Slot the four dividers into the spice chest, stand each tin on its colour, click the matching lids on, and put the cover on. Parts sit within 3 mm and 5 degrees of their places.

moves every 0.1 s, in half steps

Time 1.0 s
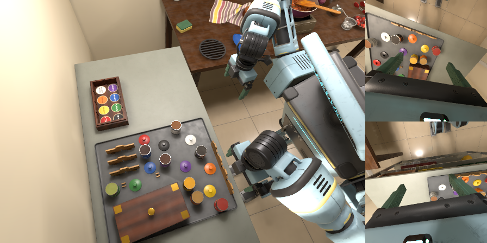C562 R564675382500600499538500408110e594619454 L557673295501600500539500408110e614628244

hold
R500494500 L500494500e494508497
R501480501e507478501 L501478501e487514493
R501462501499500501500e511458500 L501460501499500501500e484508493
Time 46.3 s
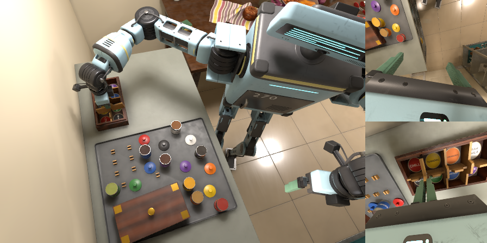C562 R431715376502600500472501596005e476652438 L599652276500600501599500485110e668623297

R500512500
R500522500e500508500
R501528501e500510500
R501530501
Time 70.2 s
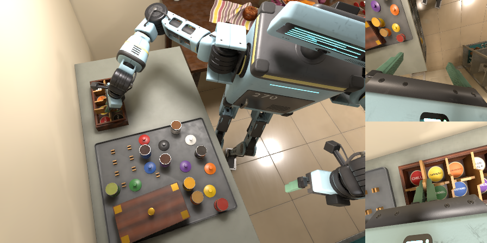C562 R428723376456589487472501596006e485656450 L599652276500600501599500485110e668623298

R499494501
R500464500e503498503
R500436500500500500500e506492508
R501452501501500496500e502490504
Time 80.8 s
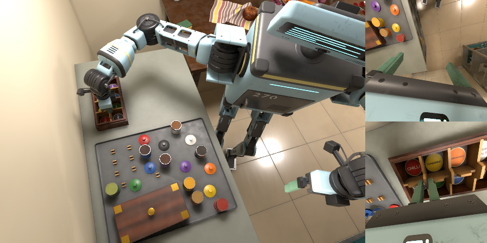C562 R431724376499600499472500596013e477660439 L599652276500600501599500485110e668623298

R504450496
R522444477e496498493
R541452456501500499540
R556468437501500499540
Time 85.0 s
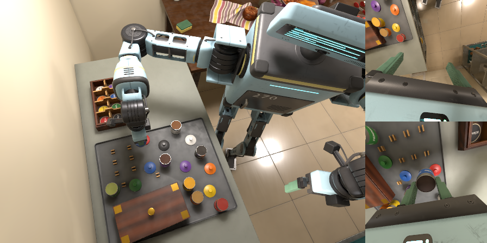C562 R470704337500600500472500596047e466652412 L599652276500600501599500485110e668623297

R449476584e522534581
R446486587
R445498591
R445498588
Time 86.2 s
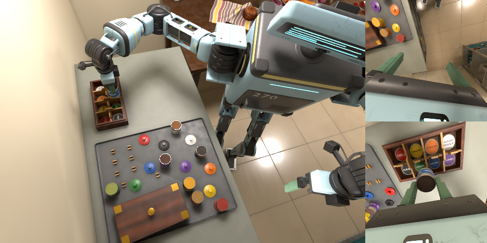C562 R436702394501600500472501596047e485657451 L599652276500600501599500485110e668623297

R466514553
R477518536
R489512517
hold
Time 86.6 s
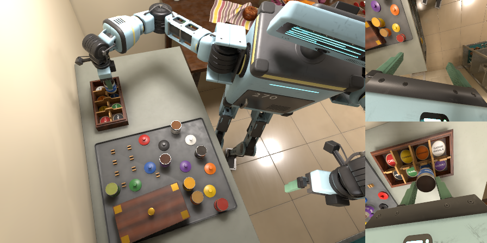C562 R432705400501600500472500596047e487657453 L599652276500600501599500485110e668624297

hold
hold
R500510500
R500524500
R500542500
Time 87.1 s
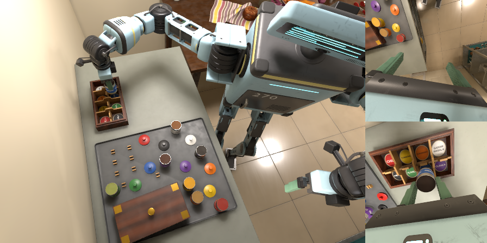C562 R432707400500600500472500596047e487657453 L599652276500600501599500485110e668624297

R500556500e503518500
R500560500
R501556499
R500540500
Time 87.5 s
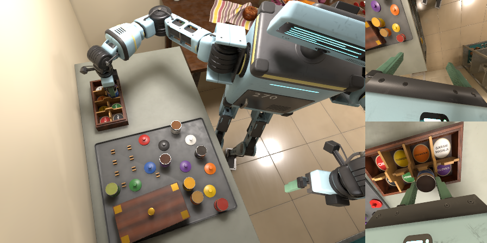C562 R432720400501600500472500596047e488660453 L599652276500600501599500485110e668623297

R500524500
R501512499
hold
hold
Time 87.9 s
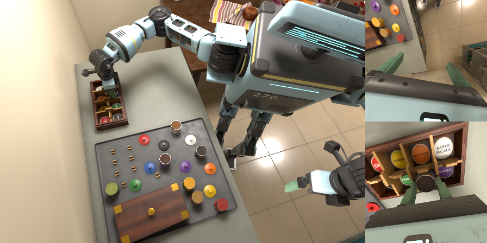C562 R432723400500600500472500596047e488661453 L599652276500600501599500485110e668623297

R500502500499500499500
hold
hold
R501504499500500500510
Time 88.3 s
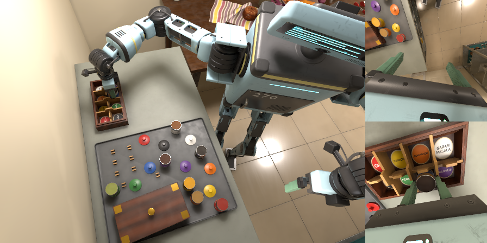C562 R432723400500600500472500596047e488661453 L599652276500600501599500485110e668624297

R501504499500500500503
R500496500
R500472500e501500501
R504450496e501498501
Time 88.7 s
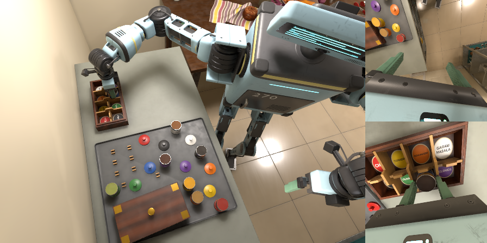C562 R432722400500600500472500596050e488661453 L599652276500600501599500485110e668624297

R523446472
R544456448500500500514
R557474427
R565488419e481500479
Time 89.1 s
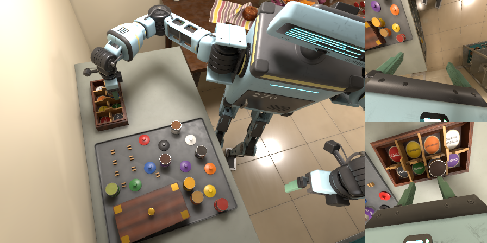C562 R440712390500600500472500596063e486659452 L599652276500600501599500485110e668624297

R568496416e476504472
R568498416e472502466
R569500417e468494459
R568500416e464494450
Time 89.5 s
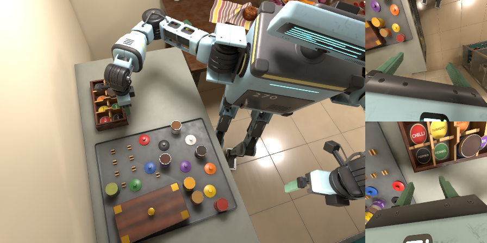C562 R455711372500600500472500596064e480659445 L599652276500600501599500485110e668623297

R568502416e463492446
R568502416e461490433
R569500417e462488429
R568500419
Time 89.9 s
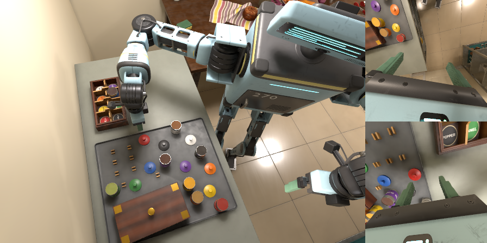C562 R469711354500600500472500596064e472656431 L599652276500600501599500485110e668624297

R568500416
R569500414
R569502417
R567504417
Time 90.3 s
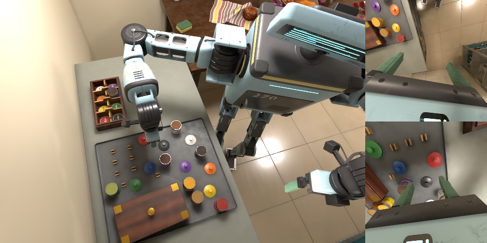C562 R484711335500600500472500596064e465652410 L599652276500600501599500485110e668624297

R563508424
R556510435e497476410
R541514451
R526516467
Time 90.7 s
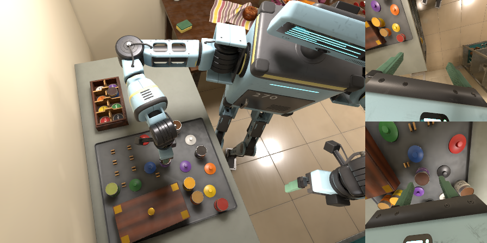C562 R496713321500600500472500596064e464647390 L599651276500600500599500485110e668623298

R512518487
R503504494
hold
hold
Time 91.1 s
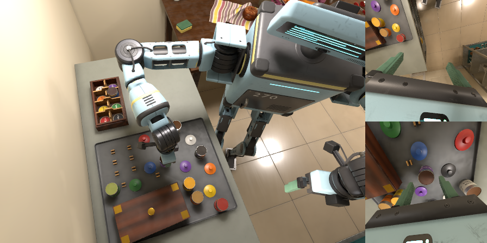C562 R497715319500600500472500596064e464647387 L599652276500600501599500485110e668623298

hold
hold
R500514500
R501528501
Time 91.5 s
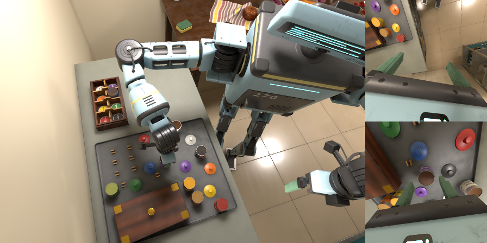C562 R498717319500600500472500596064e465647387 L599652276500600501599500485110e668623298

R501538501
R500538500
R500530500
R500516500500500500460
